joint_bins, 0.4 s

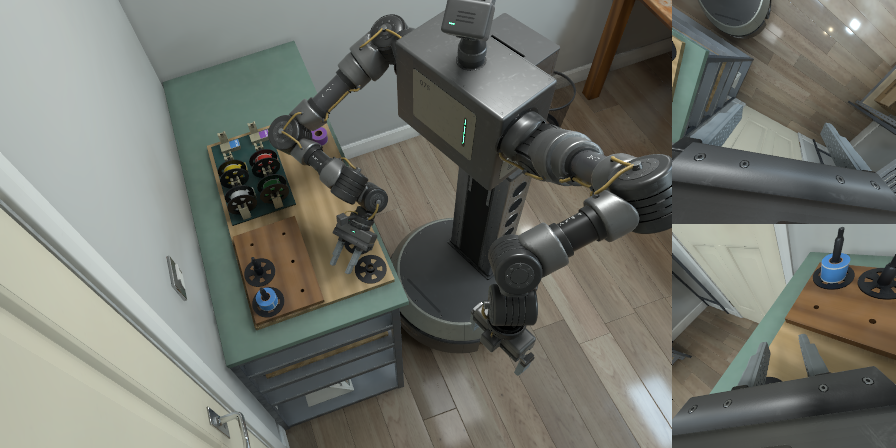R joints 64 13 -98 114 -51 -82 -39, 499 5 92, 77 25 -58, 30 -95 -1, 41. L joints -21 135 14 107 -63 35 130, 438 490 365, 0 0 -100, 0 100 0, 110. Torso joints 795. Base. Camera 834 691 1500, -24 -48 -84, -79 60 -12

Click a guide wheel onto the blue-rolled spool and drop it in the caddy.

117 104 97 135 125 85 152 95 127 128 128 127 128 128 128 255 128 128 128 128
